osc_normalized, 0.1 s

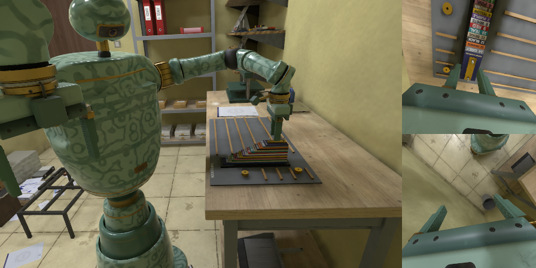R 386 -334 283, 0 0 -100, 0 100 0, 110. L 533 302 123, 0 1 -100, -53 85 1, 38. Base. Camera 753 -461 463, -53 75 -40, 82 56 -5

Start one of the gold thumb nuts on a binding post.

[0.000, 0.000, 0.000, 0.000, 0.000, 0.000, -1.00, -0.032, -0.083, 0.015, 0.000, 0.000, 0.000, 0.31, 0.000, 0.000, 0.000]
